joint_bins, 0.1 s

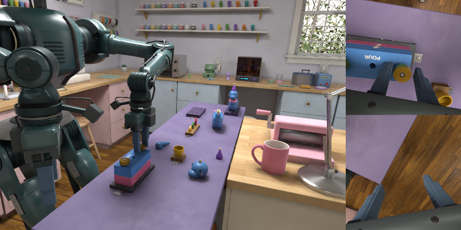R joints 87 77 -93 110 -93 85 -10, 404 -381 959, 1 0 -100, 68 -74 1, 70. L joints 84 11 -103 95 83 -76 -100, 400 -16 884, 0 0 -100, 9 100 0, 38. Torso joints 426. Base. Camera 732 -670 1212, -31 90 -29, 94 34 3

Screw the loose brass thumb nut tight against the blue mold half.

128 128 128 128 128 128 128 162 129 129 127 128 130 131 171 89 128 128 128 128
